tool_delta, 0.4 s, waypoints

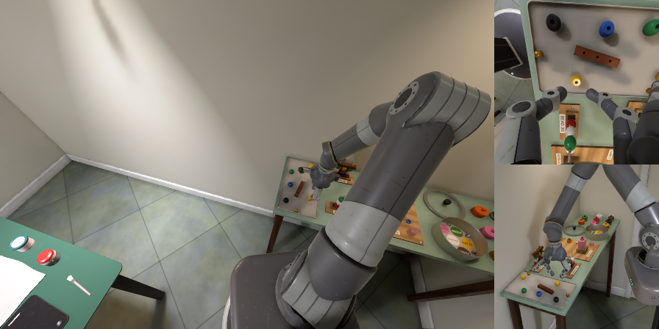R 319 813 491, 0 100 -1, 29 0 96, 33, tips 0 -29 176, 30 124 157, 0 27 178, -30 126 156. Base. Camera 894, 0 78 63, 100 0 0

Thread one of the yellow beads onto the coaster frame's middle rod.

R503500508500500500501t500500500i500501499m500500500r500500501 B500500500
